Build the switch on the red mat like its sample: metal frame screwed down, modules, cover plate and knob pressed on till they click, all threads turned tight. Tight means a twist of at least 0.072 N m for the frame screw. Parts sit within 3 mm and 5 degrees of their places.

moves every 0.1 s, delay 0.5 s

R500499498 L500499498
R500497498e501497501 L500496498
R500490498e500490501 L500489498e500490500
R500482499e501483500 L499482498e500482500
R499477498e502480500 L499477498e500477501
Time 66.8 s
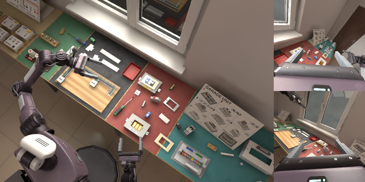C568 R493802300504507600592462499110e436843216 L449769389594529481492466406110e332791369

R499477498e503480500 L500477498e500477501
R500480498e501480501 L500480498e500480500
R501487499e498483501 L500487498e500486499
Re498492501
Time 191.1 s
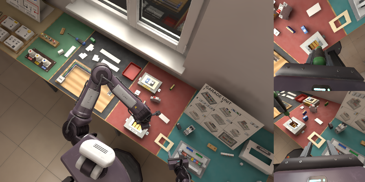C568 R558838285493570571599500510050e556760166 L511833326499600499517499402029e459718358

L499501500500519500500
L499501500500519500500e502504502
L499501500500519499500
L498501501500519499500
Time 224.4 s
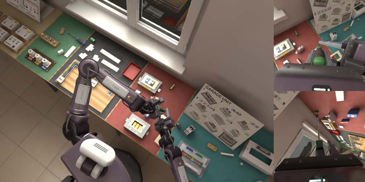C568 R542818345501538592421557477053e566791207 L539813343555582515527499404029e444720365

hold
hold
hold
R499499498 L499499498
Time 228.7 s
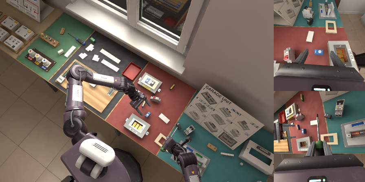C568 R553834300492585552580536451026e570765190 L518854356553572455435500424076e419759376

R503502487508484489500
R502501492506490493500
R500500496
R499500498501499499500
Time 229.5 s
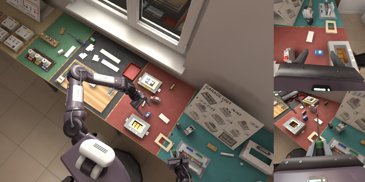C568 R558837285493571570599500510026e556760166 L519854356553572455435500424076e419759376

L509522491500500500500
L509526491
L505523494
L501516498
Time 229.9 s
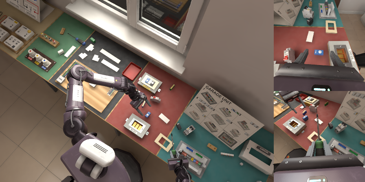C568 R558838285493571570599500510026e556759166 L519855355553572455435500424076e420760376

L499508500
hold
hold
L499499500500500500460
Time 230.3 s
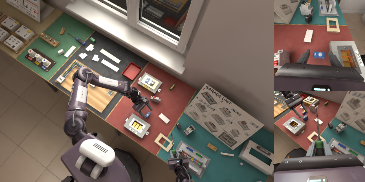C568 R558838285493571570599500510026e556760166 L523866352553572455435500424064e427766376

L499499500500500500460
L499499500500500500460
L499499499500500500460
L499499499500500500460
L499499500500500500490
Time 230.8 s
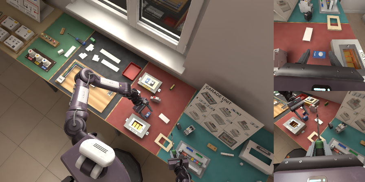C568 R558837285493571570599500510026e556760166 L523868352553572455435500424064e428767376

L499499500500500500490
L499500500500500500490
hold
hold
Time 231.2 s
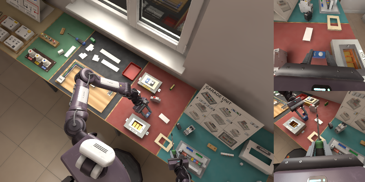C568 R558838285493571570599500510026e556760166 L523868352553572455435500424043e428767376

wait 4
L499491499
L499481499
L499470499
L498462499
L496454497
Re501502502 L490454492500499500500e478479499
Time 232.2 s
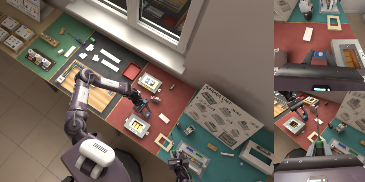C568 R558838285493571570599500510026e556760166 L523868352553572455435500424042e428766376

L476472483500497500500e469487495
L463493474500496499500e461498493
L457506470500495499500e458507489
L460512471500495500500e462513487
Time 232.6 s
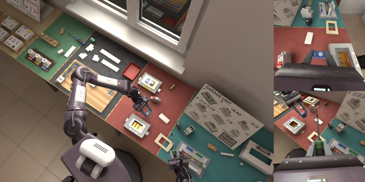C568 R558838285493571570599500510026e556760166 L523856352553572455435500424042e423761377

L469520478499496500500e477512491
L480524486499498500500
L490522493
L497517498
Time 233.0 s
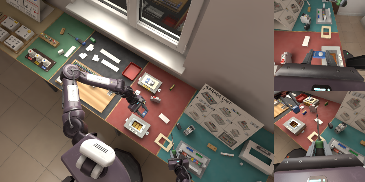C568 R558838285493571570599500510026e556760166 L513844345555572457438501421042e408755375

L499508499
hold
L498499499501499500500
hold
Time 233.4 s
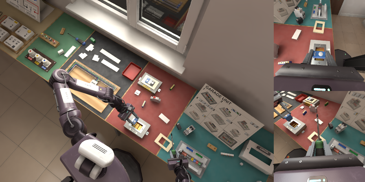C568 R558837285493571570599500510026e556760166 L500852335558571460443500418042e397760371

L500500500500500500500
hold
hold
hold
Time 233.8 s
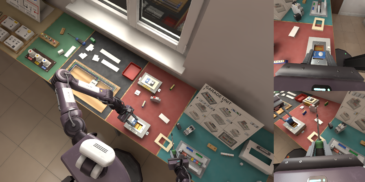C568 R558838285493571570599500510026e556760166 L499857335557572460443500418042e398761371

hold
hold
hold
hold
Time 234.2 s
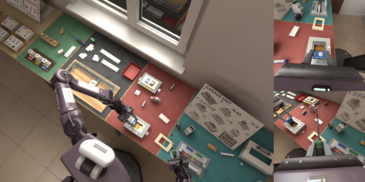C568 R558838285493571570599500510026e556760166 L499857335558572461444500417042e399761371

hold
L499501500
L499503500
L499505500
L499505500
L499505499
L499505499
L499505499
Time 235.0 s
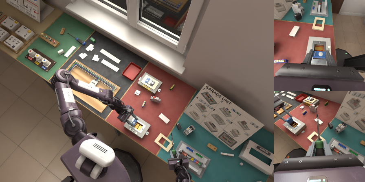C568 R558838285493571570599500510026e556760166 L499857335558572461444500417042e399761371

L499504499
L499504500
L499505500
L499505499
